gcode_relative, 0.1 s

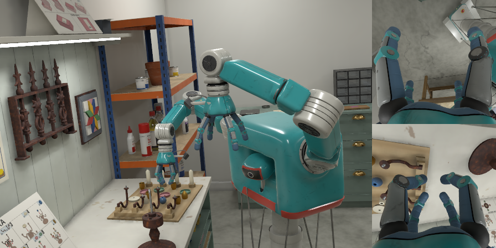R 334 -368 181, 12 15 -98, 96 24 16, 35, tips 0 -25 123, 24 0 123, 0 24 123, -24 0 123. L 384 274 490, 0 0 -100, 0 -100 0, 126, tips 0 73 123, 73 0 123, 0 -73 123, -73 0 123. Base. Camera 890 1272 774, -37 -91 -20, -92 39 -9

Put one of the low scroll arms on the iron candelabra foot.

T1 G91 G1 X-3.6 Y-8.3 Z-15.1 A0.5 B0.2 C-2.1 S35.8
